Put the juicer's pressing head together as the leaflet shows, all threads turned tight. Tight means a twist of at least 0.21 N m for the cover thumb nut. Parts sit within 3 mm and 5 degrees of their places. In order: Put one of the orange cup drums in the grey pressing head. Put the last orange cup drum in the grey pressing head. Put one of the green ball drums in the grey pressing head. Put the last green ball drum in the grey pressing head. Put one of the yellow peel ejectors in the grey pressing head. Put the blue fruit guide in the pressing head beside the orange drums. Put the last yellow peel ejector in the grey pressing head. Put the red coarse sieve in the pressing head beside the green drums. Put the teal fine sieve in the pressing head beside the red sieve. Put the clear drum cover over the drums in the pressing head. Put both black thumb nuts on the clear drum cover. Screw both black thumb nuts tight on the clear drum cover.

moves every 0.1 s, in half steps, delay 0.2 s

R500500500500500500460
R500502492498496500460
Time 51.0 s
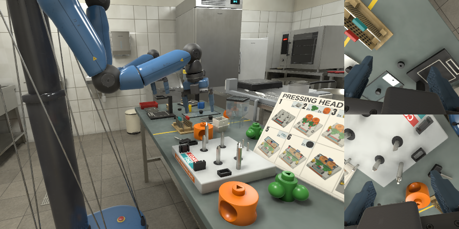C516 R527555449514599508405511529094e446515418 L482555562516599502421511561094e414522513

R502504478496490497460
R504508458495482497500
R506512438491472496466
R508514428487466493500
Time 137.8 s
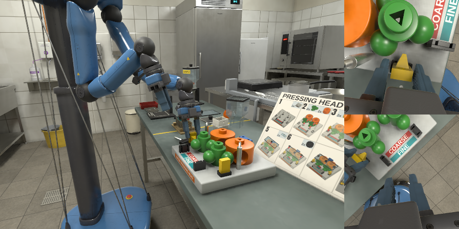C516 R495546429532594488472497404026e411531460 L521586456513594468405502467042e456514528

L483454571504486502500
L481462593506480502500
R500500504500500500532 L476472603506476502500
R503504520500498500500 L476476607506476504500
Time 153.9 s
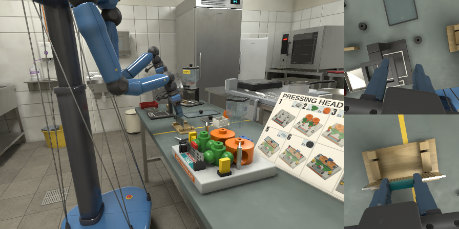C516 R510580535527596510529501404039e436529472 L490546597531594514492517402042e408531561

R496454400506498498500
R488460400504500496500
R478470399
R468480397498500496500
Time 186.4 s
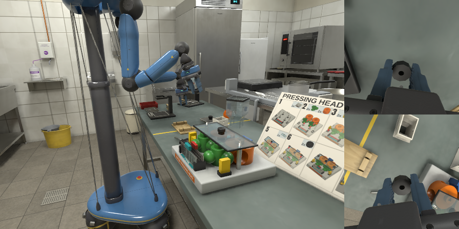C516 R533546512534594498581470449030e445531519 L524590630517598499597483515031e434531622

L533468443490474484500
L529472450492480487500
L520480464493486489500
L514486477496490492500
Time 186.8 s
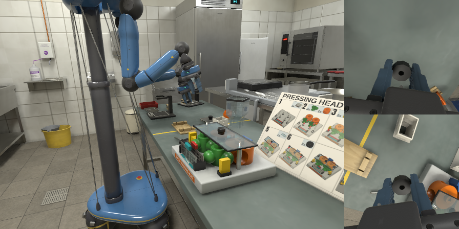C516 R533546512534594498581470449030e445531519 L531583618529596498590474534031e434531620

hold
hold
L500500500
hold
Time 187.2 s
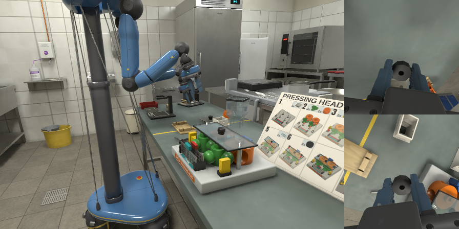C516 R533546512534594498581470449030e445531519 L534580612534594498586470541031e434530619

hold
B499497499
B497492496
B495485492
B493478489
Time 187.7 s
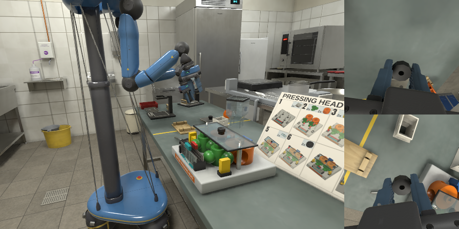C516 R533546511534594498581470449030e444531517 L534580611534594498586470541031e435530618

B491472486
B490468484
B488464481
B487460480
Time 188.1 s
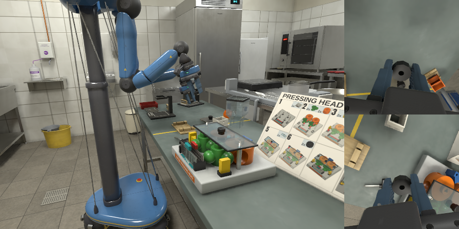C516 R531546496534594496579470446030e442531504 L536580596534594496587470538031e437530605

B486457478
B485455477
B484454476
B484453476
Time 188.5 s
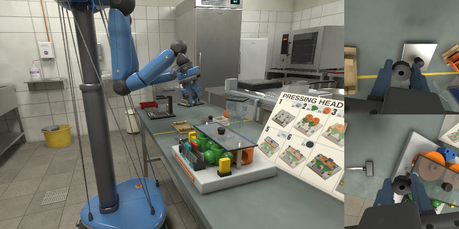C516 R527546473533594495576470442030e439531488 L537580573534594494589470533031e439530590

B484453476
B484454477
B485456478
B486459479
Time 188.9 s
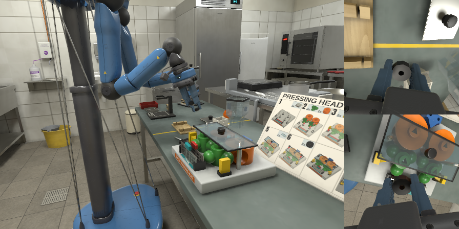C516 R518546439533594492571470436030e431531459 L537580538533594492592470525031e440530560

B488463480
B489467483
B491471485
B492476488
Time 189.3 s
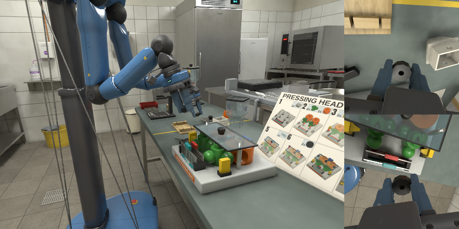C516 R509546414532594490566470432030e424531441 L534580512533594490593470519031e439530541

B494482491
B496488494
L500500504498500500500
hold
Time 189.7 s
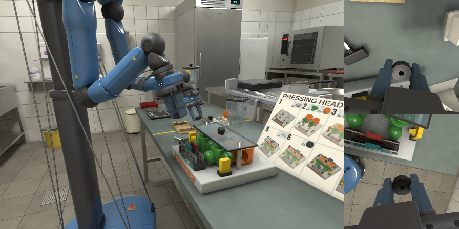C516 R504546401532594489564470429030e421531432 L532580498532594489594470516031e438530532

hold
hold
hold
hold
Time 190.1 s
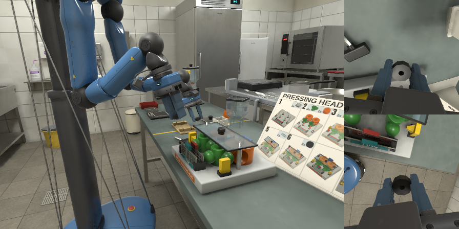C516 R504546401532594489564470429030e421531432 L532580498532594488594470516031e438530532

hold
hold
hold
hold
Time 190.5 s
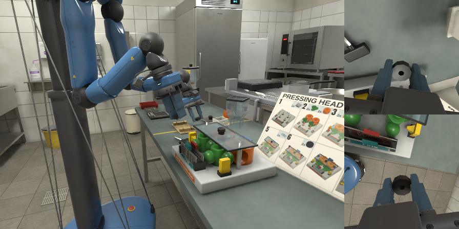C516 R504546401532594489564470429030e421531432 L532580497532594488594470516031e438530532

R506502502498494502500 L500490492498496502500
R512506500496486502500 L503480478498490506500
R522512499494476504500 L505470460498484510500
R530514499492470506500 L506466448497478516500
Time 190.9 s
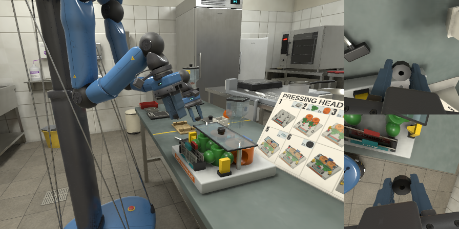C516 R505546401532594489566469432030e422531431 L532578496532594488594471519031e440530531

R534516501490466506500 L510464442499474518500
R534516503490464506500 L510466438499474518500
R532514503490464506500 L508470434499474518500
R532514503492464506500 L506472432501472520500
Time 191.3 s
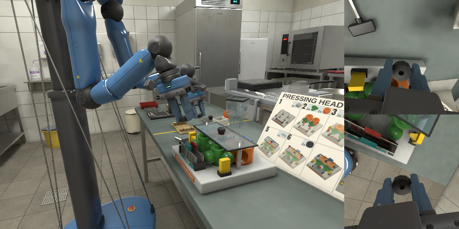C516 R510549401530595490580469448030e426531430 L534572486524597491592480533031e448528525

R532514501492464508500 L506474434503472520500
R532512501492464508500 L508476436503474518500
R534510501492464508500 L508478442504478514500
R534510501492466508500 L506480452504482512500
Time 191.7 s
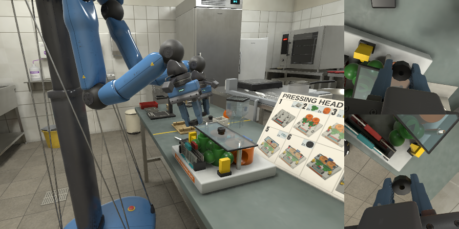C516 R519553402527596491593471478030e434531427 L536565470509600497584494554031e465519512

R532508503494466510500 L505486466502486510500
R532506503494464510500 L503490478502490506500
R534506503494464510500
R534506503496464510500 L500498498
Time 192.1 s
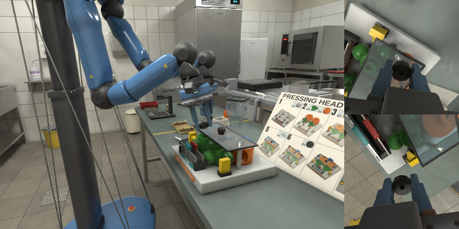C516 R526555402523597493597478506030e443530425 L537562460500600500577500564031e471512505

R534506503496464510500
R534506501496464510500
R534506501498464510500
R534506501498464508500
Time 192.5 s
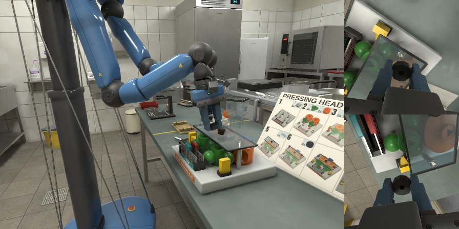C516 R534557403517598495593486533030e453528423 L537562460500600500576500565031e472512505

R534506503498464508500
R532506503498464508500
R532506503498464508500
R534506501500464508500
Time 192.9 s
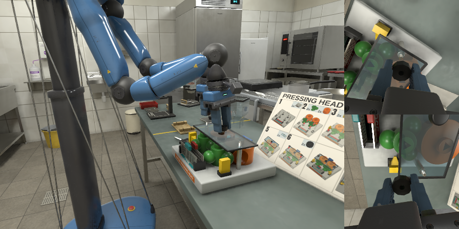C516 R541559403511599497583492555030e460526422 L537562460500600500576500565031e472512505

R534506501500464508500
R534506501500464508500
R530506503502466508500
R526504503502472506500
